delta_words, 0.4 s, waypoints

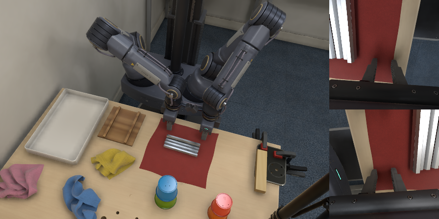R 82 973 740, 0 100 0, -31 0 -95, 30. L 224 973 696, 0 100 0, 31 0 95, 30. Base. Camera 988, 4 76 64, 100 -6 0

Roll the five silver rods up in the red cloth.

R left 1 down 5 L down 4
